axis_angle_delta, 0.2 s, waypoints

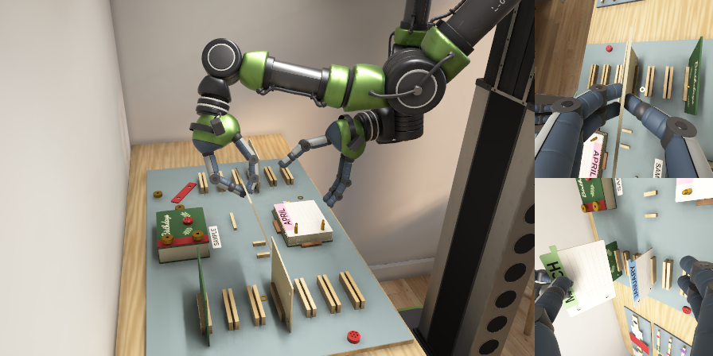R 453 99 1039, 68 10 -73, -73 6 -68, 119, tips 0 -69 145, 12 68 147, -12 67 147. L 598 150 1067, -36 51 -78, 92 6 -38, 0, tips 0 7 145, 12 -8 147, -12 -8 146. Base. Camera 726 867 1484, -21 -85 -48, -97 23 1

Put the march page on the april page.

right position: 2.6 5.2 1.3; rotation: 0.22 -0.98 0.00 4.7; gripper: 11.9; thumb: 0.0 0.0 0.1; index: 0.0 0.0 0.0; middle: 0.0 0.0 0.0
left position: -2.0 -1.7 -0.5; rotation: 0.14 0.97 0.18 11.2; thumb: 0.0 -1.8 -0.9; index: 0.0 1.5 -0.7; middle: 0.0 1.4 -0.6
base: 0.0 0.0 0.0
